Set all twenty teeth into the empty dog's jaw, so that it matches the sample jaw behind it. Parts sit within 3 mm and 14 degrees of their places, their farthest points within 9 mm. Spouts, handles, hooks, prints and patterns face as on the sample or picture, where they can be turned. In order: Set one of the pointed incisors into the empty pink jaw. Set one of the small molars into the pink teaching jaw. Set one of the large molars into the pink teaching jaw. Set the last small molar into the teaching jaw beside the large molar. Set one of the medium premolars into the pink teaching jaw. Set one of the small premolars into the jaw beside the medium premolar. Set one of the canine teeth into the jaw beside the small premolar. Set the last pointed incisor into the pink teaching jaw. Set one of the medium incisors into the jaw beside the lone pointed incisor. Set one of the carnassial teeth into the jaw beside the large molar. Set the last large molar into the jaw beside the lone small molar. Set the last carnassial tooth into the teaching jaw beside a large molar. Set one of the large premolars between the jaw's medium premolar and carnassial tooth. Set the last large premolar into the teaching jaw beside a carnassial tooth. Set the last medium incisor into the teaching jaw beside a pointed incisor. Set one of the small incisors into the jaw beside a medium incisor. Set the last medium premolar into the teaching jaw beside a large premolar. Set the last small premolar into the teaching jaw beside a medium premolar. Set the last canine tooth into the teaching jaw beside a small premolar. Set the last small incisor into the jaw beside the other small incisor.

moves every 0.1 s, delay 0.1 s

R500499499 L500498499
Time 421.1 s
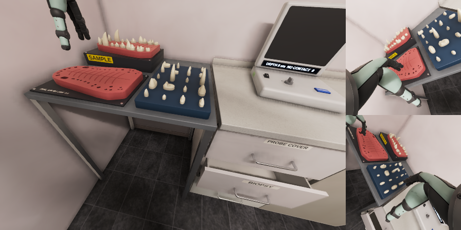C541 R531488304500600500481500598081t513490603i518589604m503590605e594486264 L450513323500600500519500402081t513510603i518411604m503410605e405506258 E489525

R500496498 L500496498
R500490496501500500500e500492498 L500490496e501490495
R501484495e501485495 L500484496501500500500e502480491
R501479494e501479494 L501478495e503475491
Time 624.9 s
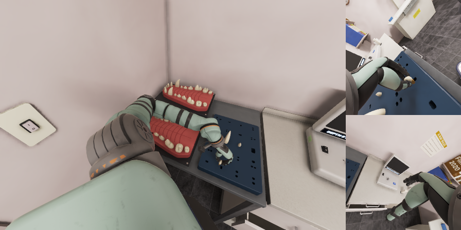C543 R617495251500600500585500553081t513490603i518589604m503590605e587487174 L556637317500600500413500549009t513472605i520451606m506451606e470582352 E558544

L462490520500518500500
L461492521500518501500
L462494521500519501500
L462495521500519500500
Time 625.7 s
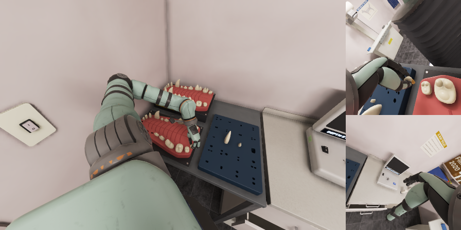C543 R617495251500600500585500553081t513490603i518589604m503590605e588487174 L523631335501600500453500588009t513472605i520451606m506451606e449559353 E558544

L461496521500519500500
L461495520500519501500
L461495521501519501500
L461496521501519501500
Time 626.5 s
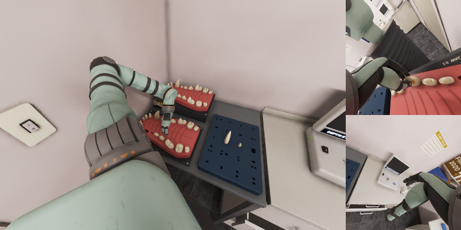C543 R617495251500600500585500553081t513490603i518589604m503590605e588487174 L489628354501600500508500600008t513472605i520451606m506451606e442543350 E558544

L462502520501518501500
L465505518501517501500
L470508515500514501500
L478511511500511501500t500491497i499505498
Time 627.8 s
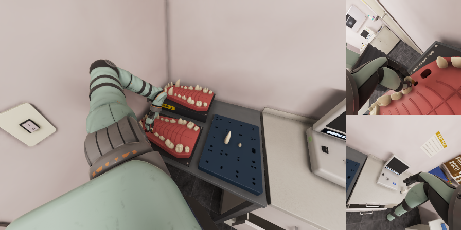C543 R617495251500600500585500553081t513490603i518589604m503590605e588487174 L468637365500600500542500591008t513472605i520451605m506451606e441545350 E558544

L500505499t502482494i498509497
L500506499500501499500
L500509499500501499500i498510496m500509496
L500512499
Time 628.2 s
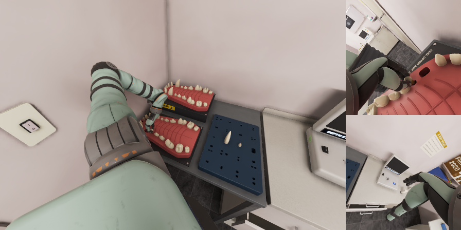C543 R617495251500600500585500553081t513490603i518589604m503590605e588487174 L468640365500600500543500590007t512471605i520451606m505451606e441547350 E558544

L500511498
L500509499
L499508499
L500506499
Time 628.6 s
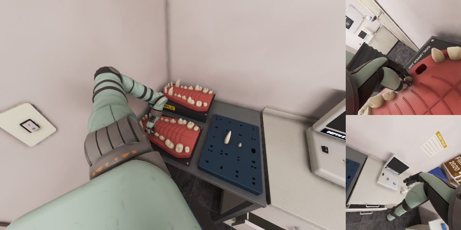C543 R617495251500600500585500553081t513490603i518589604m503590605e588487174 L468645365500600500544500590007t512471605i520451606m506452606e442551351 E558544

hold
hold
hold
hold
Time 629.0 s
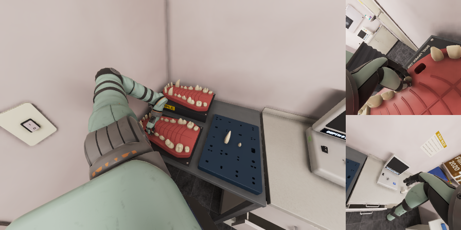C543 R617495251500600500585500553081t513490603i518589604m503590605e588487174 L468645366500600501544499590007t513471605i520452605m506452605e442552351 E558544

L500503499t501491497i499504498m499504498
L500501499t500501500i500501500m500501500
Li500499500m500499500
L500500499t500502500i500498500m500498500
L500499499t500502500i500497500m500497500
L500497499t500503500i500497500m500497500
L499493498t500508500i500491500m500490500
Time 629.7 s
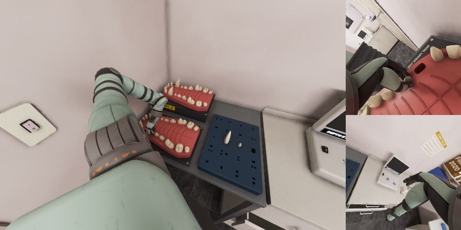C543 R617495251500600500585500553081t513490603i518589604m503590605e588487174 L468645366500600500544500590012t513474605i520449605m506449605e442552351 E558544

L501487498t500510500i500489500m500489500
L508483497500496500500t500508500i500491500
L517482496500492500500t500504500
L528484495500489500500
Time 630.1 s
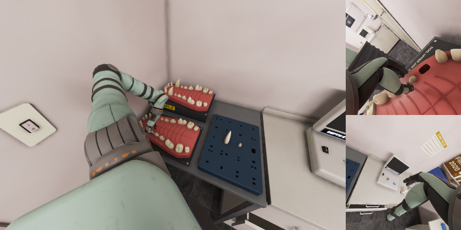C543 R617494251500600500585500553081t513490603i518589604m503590605e588487173 L471640365500600500540500592032t512483605i520438605m506439606e442549350 E558544

L536486495500485500500
L541489494500482500500
L543491494500482500500
L545492493500482500500
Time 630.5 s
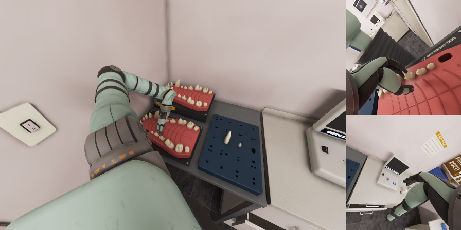C543 R617495251500600500585500553081t513490603i518589604m503590605e588487174 L487635363500600501518499598033t512483605i520438605m506438606e444551352 E558544

L544493493500482499500
L544493493500482499500
L544493493500481499500
L543493493500481499500
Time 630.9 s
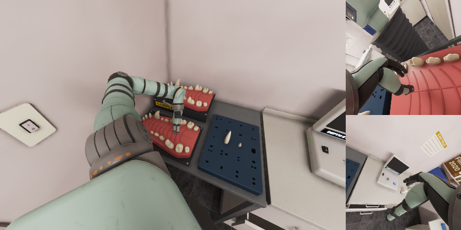C543 R617494251500600500585500553081t513490603i518589604m503590605e588487173 L507633361499600500490500599033t512483605i520438605m506438606e450558354 E558544

L543494493500481499500
L544494493500481499500
L544494494500482499500
L544494494500482499500
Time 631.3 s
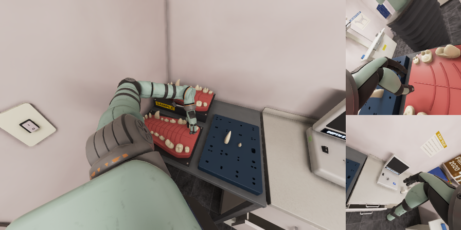C543 R617494251500600500585500553081t513490603i518589604m503590605e588487174 L527630359500600500462500592033t512483605i520438605m506438606e456564355 E558544

L544494493501482499500
L544494493501481499500
L543494493500481499500
L543494493500482499500
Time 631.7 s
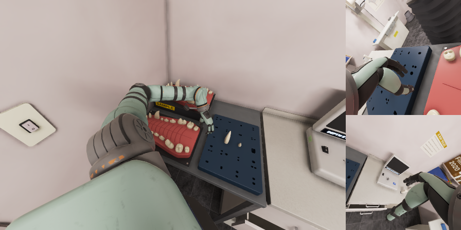C543 R617495251500600500585500553081t513490603i518589604m503590605e587487173 L546629356500600500438500578033t512483605i520438605m506438606e465570356 E558544

L544495493501482500500
L544497494501481500500
L543499494501481499500
L542504494501482499500
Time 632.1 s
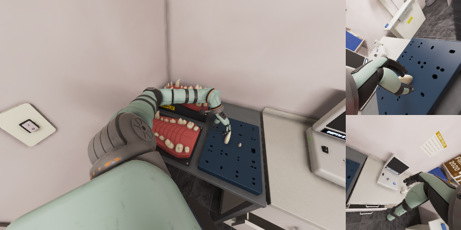C543 R617495251500600500585500553081t513490603i518589604m503590605e587487173 L566627354499600499418500558033t512483605i520438605m506438606e477575355 E558544

L537510494501484499500
L522520496501491499500
L506528499501497499500
L499528500
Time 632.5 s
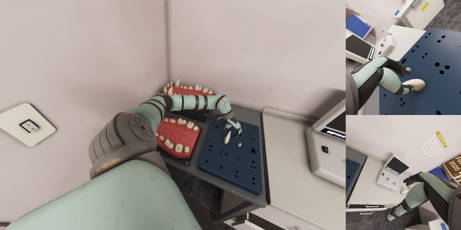C543 R617495251500600500585500553081t513490603i518589604m503590605e587487174 L579634353500600499409500542033t512483605i520438605m506438606e488580353 E558544

L498523500
L498516499
L498511499
L499506499
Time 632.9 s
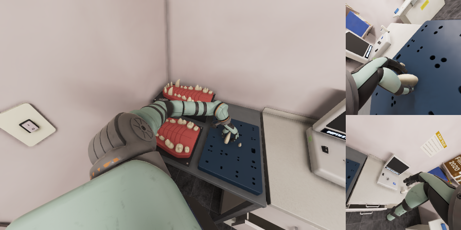C543 R617494251500600500585500553081t513490603i518589604m503590605e587487173 L579644353500600500409500542033t512483605i520438605m506438606e489585350 E558544

hold
hold
hold
L500499499t500495500i500503500m500503500
L500500499t500492500i500506500m500506500
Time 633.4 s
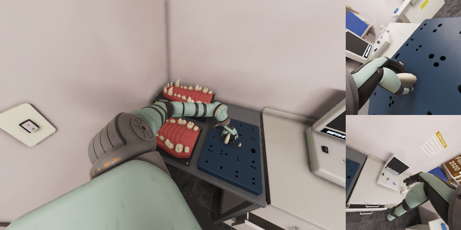C543 R617495251500600500585500553081t513490603i518589604m503590605e587487173 L579645353500600500409500542033t512483605i520438605m506438606e489586349 E558544

L500500499
Lt500494500i499506500m500506500
Lt500495500i499506500m500506500
Lt500500499i500506500m500506500
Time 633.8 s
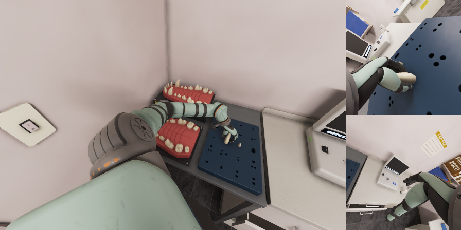C543 R617495251500600500585500553081t513490603i518589604m503590605e587487173 L579646353500600500409500542021t512477605i520443606m506444606e490587349 E558544

Lt501494498i500502499m500502499
L499498499t501486496i499505498m499504497
L499493499t502478493i499506497m499507496
L499487499t502479493i499508497
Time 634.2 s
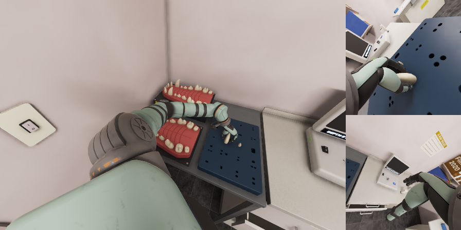C543 R617495251500600500585500553081t513490603i518589604m503590605e587487173 L579646353500600500409500542019t513477605i520445605m506446606e490587349 E558544

L498480499i499510497m500509496
L495475499500502500500
L483476501500507500500
L469480503500512500500
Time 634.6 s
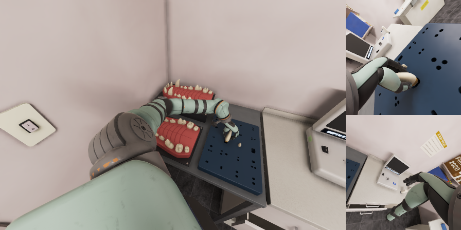C543 R617495251500600500585500553081t513490603i518589604m503590605e587487173 L578638353500600500410500543017t513475604i521445605m506445605e488583351 E558544

L459487505500515500500
L454493506500517500500e472491505
L453496506500519501500e472491503
L453497506500519501500
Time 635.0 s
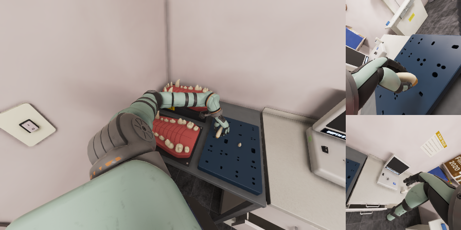C543 R617495251500600500585500553081t513490603i518589604m503590605e587487173 L562632355501600501421500561017t513475604i521445605m506445605e475577354 E558544

L453497506499518501500
L454497506499518501500
L453498505500519500500
L453498505500519500500
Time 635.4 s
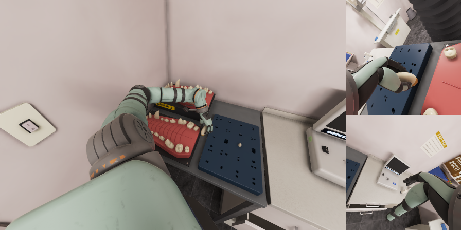C543 R617494251500600500585500553081t513490603i518589604m503590605e587487173 L542631358500600500441500580017t513475604i521445605m506445605e464571355 E558544

L453497506500519501500
L453497506500518501500
L453497505500518501500
L453497505500519501500
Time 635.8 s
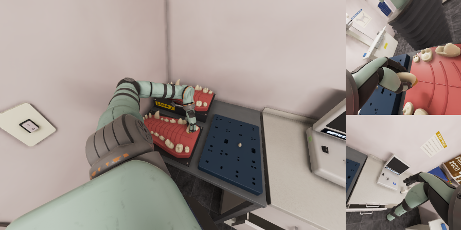C543 R617494251500600500585500553081t513490603i518589604m503590605e588487173 L521631361501600500465500594017t513475604i521445605m506445605e454563355 E558544

L453497505500519501500
L453497506500518501500
L452498506500518501500
L453497505500519501500
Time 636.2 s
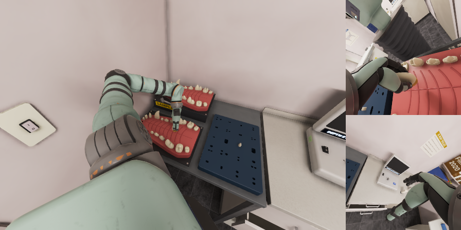C543 R617494251500600500585500553081t513490603i518589604m503590605e588487173 L501630363500600500492500600017t513475604i521445605m506445605e447554353 E558544

L453497505500519501500
L453497505500519500500
L454498505500518500500
L456499505500517501500
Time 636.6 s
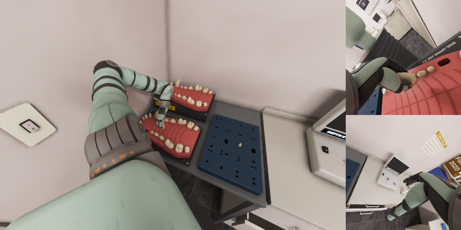C543 R617494251500600500585500553081t513490603i518589604m503590605e588487173 L481630366501600500520500598017t513475604i521445605m506445605e442545350 E558544

L461500505500515501500
L467502504500513501500
L474506502500511501500
L481508501501508500500
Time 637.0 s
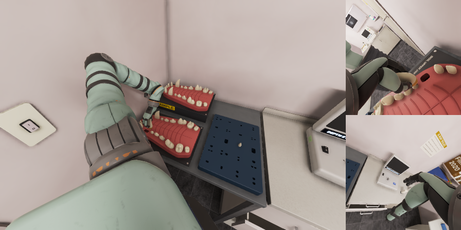C543 R617494251500600500585500553081t513490603i518589604m503590605e588487174 L464631368500600500542500591017t513475604i521445605m506445605e440539348 E558544

L489508500501504500500
L495507499
L499504499
hold
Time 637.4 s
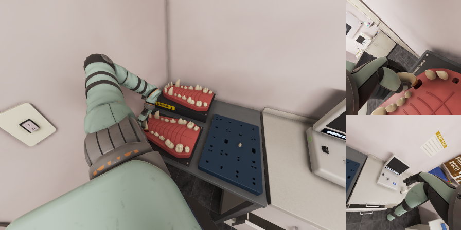C543 R617494251500600500585500553081t513490603i518589604m503590605e588487174 L458635369500600500549500587017t513475604i521445605m506445605e440540348 E558544

hold
hold
hold
L501500498t503478492i498512496m499511496
L502502497t504472488i497514495m499513494
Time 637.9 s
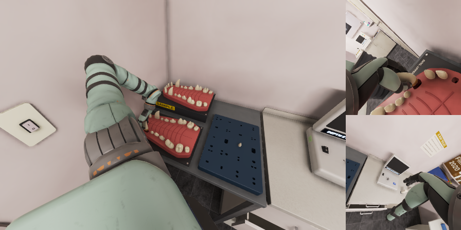C543 R617494251500600500585500553081t513490603i518589604m503590605e588487174 L458635369500600500549500587017t513475604i521445605m506445605e440541348 E558544

L501504498i497515495m499514494
L500506499t504471488
L500509499
L499512498
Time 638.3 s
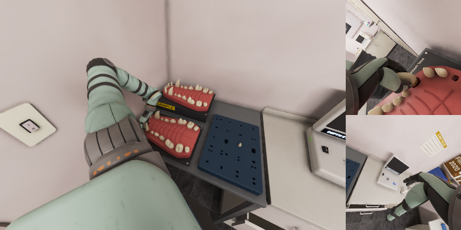C543 R617494251500600500585500553081t513490603i518589604m503590605e588487174 L459638369500600500549500587017t513475604i520445605m506446605e440543349 E558544

L499511498
L499510498
L499509498
L499508498
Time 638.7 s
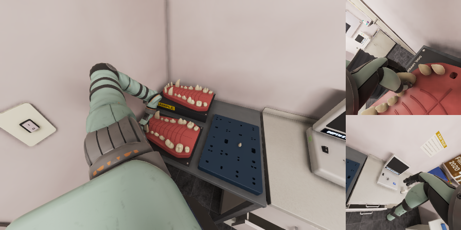C543 R617494251500600500585500553081t513490603i518589604m503590605e588487174 L458643369500600500549500587017t513475605i520445605m506446605e440548350 E558544

hold
hold
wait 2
L499503498t501484495i499507498m499507498
L499502498t500501500i500501500m500501500
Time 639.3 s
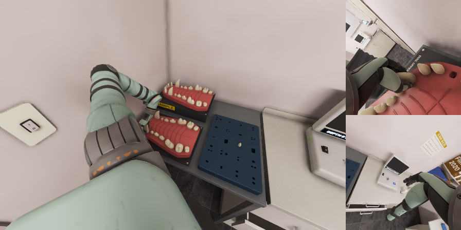C543 R617495251500600500585500553081t513490603i518589604m503590605e588487174 L458644370500600501549499587016t513475605i520446605m506446605e440549350 E558544

L499501498i500499500m500499500
L500500498t500501500i500498500m500498500
L500499499t500501500i500497500m500497500
L500497499t500502500i500497500m500497500
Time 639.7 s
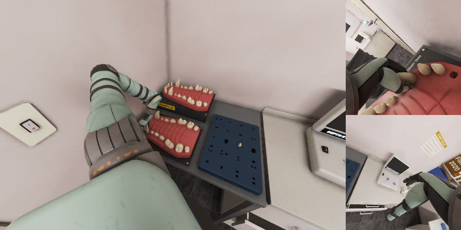C543 R617494251500600500585500553081t513490603i518589604m503590605e588487174 L458644369500600500549500587021t513478605i520444605m505445605e440549350 E558544

L500491498t500507499i500493500m500493500
L500485498i500496500m500495500
L499479498t500504500i500497500
L500472498t500501500
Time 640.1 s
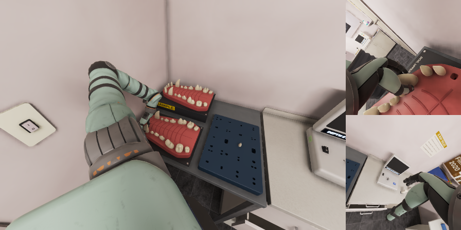C543 R617494251500600500585500553081t513490603i518589604m503590605e588487173 L458640369500600500549500587032t513483604i520439605m505439605e440546349 E558544

L506468497500498500500
L514468496500495500500
L530477493499490500500
L544489491499485500500
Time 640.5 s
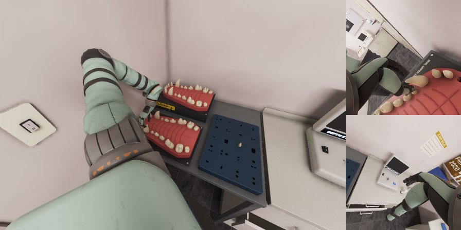C543 R617494251500600500585500553081t513490603i518589604m503590605e588487174 L463627368500600501544499590033t513484604i520438605m505438605e440536348 E558544

L551497490500482500500
L552501489500481500500
L552502489500482499500
L552503489500482499500
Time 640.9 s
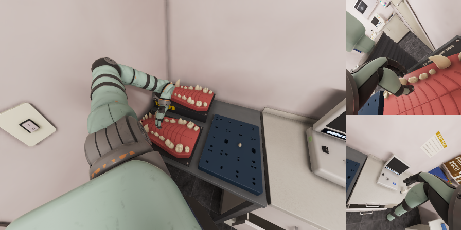C543 R617494251500600500585500553081t513490603i518589604m503590605e588487174 L485627364499600500519500598033t513484604i520438605m505438605e443544350 E558544

L552503489500481499500
L552504489500481499500
L552504489500482499500
L552504489500482499500
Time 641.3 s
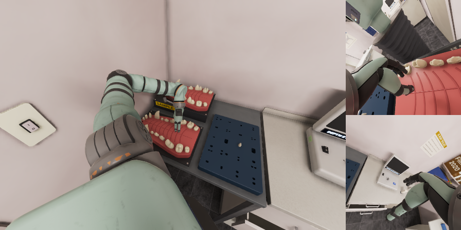C543 R617494251500600500585500553081t513490603i518589604m503590605e588487174 L509629360499600500491500600033t513484604i520438605m505438605e449556354 E558544

L552504489501481499500
L552504489501481499500
L552504489500482499500
L552504489500482499500
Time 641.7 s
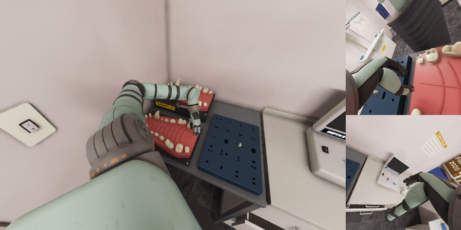C543 R617494251500600500585500553081t513490603i518589604m503590605e587487173 L532631356499600500464500593033t513484604i520438605m505438605e459567355 E558544

L552504489501481499500
L552504489501481499500
L552504489501482499500
L552504489501482499500
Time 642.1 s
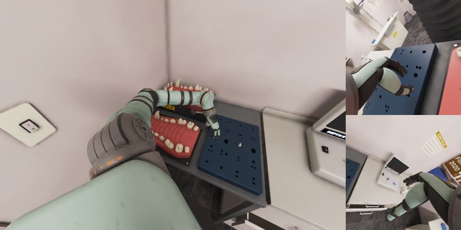C543 R617494251500600500585500553081t513490603i518589604m503590605e587487174 L555633352499600500440500580033t513484604i520438605m505438605e473576355 E558544

L552505489501481499500
L551506489501482499500
L548506490501483498500
L544507491501484498500
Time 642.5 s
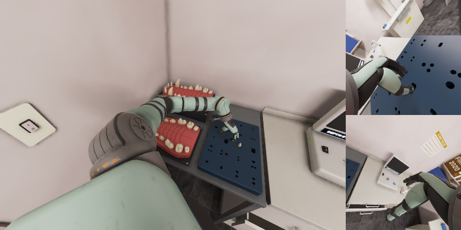C543 R617494251500600500585500553081t513490603i518589604m503590605e587487173 L577636348499600500421499561033t513484604i520438605m505438605e488582352 E558544

L538509492501486499500
L531511493501489499500
L521513495501492499500
L512515497501495500500
